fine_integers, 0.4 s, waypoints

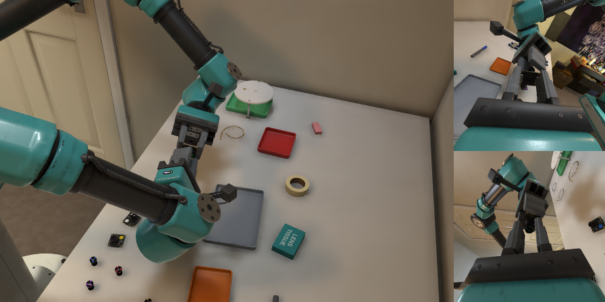R 657 -47 179, -1 100 0, 31 0 -95, 22. L 661 -8 178, 0 -100 0, -97 0 25, 31. Camera 789 -651 765, -6 74 -67, 99 10 3
65726,-4700,17888,-15579,-2558,-2442,2213,66079,-836,17798,13158,-10251,10241,3087

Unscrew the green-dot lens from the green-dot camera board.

65733,-4701,17891,-15555,-2597,-2488,0,66073,-830,17816,13180,-10175,10188,0
